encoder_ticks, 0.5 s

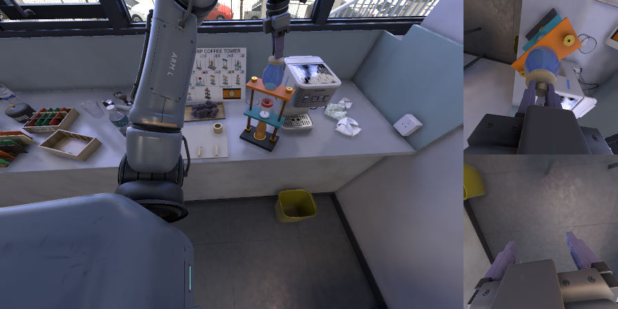R joints 17 0 3 83 -5 -100 3, 531 -255 947, 0 0 -100, 0 -100 0, 94. L joints -20 140 -10 56 -67 62 -98, 448 686 1460, 24 0 -97, 1 100 0, 21. Torso joints 595. Base. Head 81 55. Camera 172 71 1717, 9 57 -82, 99 -16 0
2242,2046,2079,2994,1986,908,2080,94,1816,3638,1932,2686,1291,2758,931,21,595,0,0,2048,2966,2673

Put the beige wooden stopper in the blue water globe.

2240,2047,2081,2998,1985,905,2078,94,1842,3609,1955,2734,1290,2703,951,9,594,0,0,2048,2965,2673
